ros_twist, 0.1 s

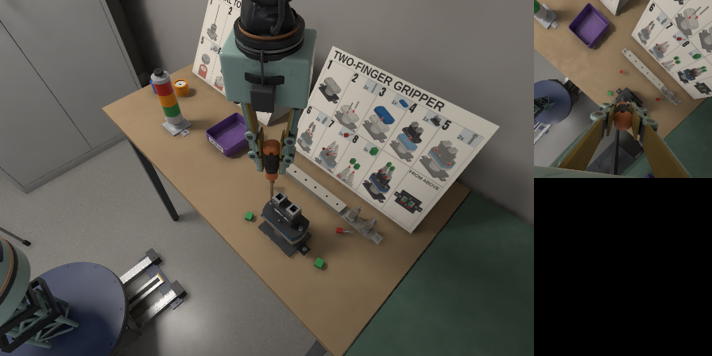R 690 -452 241, 1 -1 -100, 58 -81 1, 31. Base. Camera 428 -722 687, 40 44 -80, 73 -69 -1

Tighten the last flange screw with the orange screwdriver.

twist: {linear: {x: 0.004, y: -0.005, z: 0.000}, angular: {x: 0.01, y: 0.01, z: -1.59}}
gripper: {position: 0.000}
cmd_vel: {linear: {x: 0.000, y: 0.000}, angular: {z: 0.00}}
